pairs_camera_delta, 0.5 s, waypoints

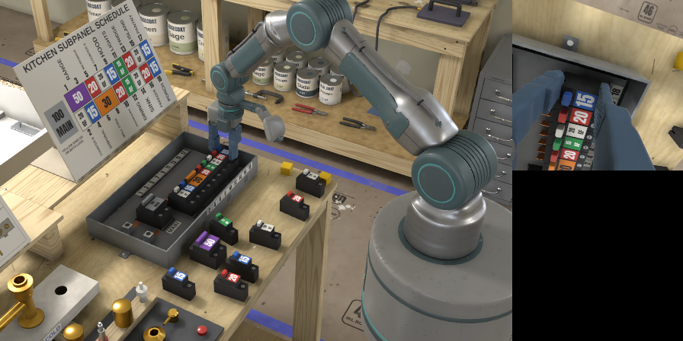R -67 -47 1899, 0 78 62, 87 31 -39, 45. Base. Camera 2065, 0 -79 -62

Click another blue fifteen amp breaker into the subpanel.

position x=+1 y=-1 z=-2 rotation rx=+0.0 ry=+0.1 rz=-0.1 grip=+12 | base forward=+0 left=+0 turn_left=+0.0
